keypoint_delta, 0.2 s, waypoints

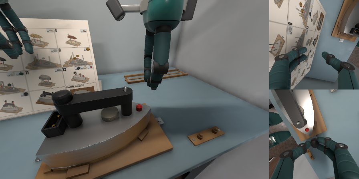R 41 83 178, 0 100 0, 6 0 100, 15, tips 0 -16 145, 12 16 146, -12 15 146. L -291 32 242, -1 100 0, 49 1 -87, 40, tips 0 30 146, 12 -27 146, -12 -28 147. Base. Head -8 32. Camera 224, 0 53 85, 100 0 0

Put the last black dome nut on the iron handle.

R489494496506500515494500485t500514494i500490497m500489496 L500500500502500496498500504t500500500i500500500m500500500 B500500500 E500500
